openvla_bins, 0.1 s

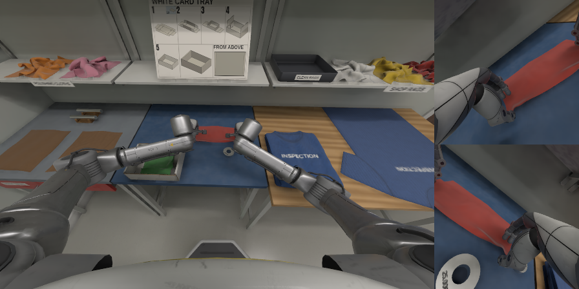R 114 -30 801, 0 57 82, 0 -82 57, 38, tips 14 24 134, 25 78 135, 7 78 135, -11 78 132. L -120 -44 792, 0 58 82, -2 82 -58, 37, tips 14 -24 134, 25 -77 135, 6 -78 135, -11 -78 131. Base. Head 0 50. Camera 630, 0 -64 -77

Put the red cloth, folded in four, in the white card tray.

128 125 125 128 128 128 136 127 126 128 128 131 128 128 131 128 128 131 128 131 125 128 128 135 137 136 127 131 128 128 125 128 128 125 128 128 125 128 128 128 128 128 128
